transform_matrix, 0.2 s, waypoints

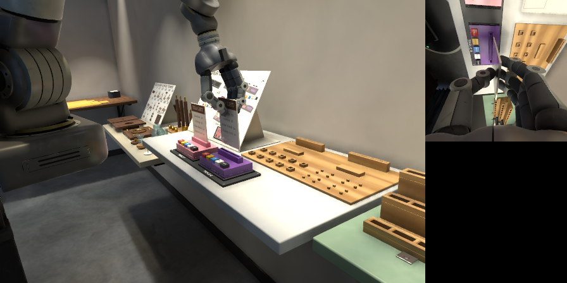R 510 -77 181, 10 -20 -98, 97 -20 14, 0, tips 0 -13 176, 30 11 178, 0 10 179, -30 11 178. Base. Camera -45 -681 327, 61 74 -29, 76 -65 -7
matrix: 0.222 0.970 0.098 0.510 0.960 -0.199 -0.198 -0.077 -0.172 0.138 -0.975 0.181; gripper: 0.000; thumb: 0.000 -0.013 0.176; index: 0.030 0.011 0.178; middle: 0.000 0.010 0.179; ring: -0.030 0.011 0.178
base: 0.000 0.000 0.000

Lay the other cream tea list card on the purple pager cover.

matrix: 0.217 0.971 0.097 0.510 0.962 -0.196 -0.193 -0.076 -0.168 0.135 -0.976 0.173; thumb: 0.000 -0.009 0.175; index: 0.030 0.010 0.178; middle: 0.000 0.007 0.177; ring: -0.030 0.010 0.178
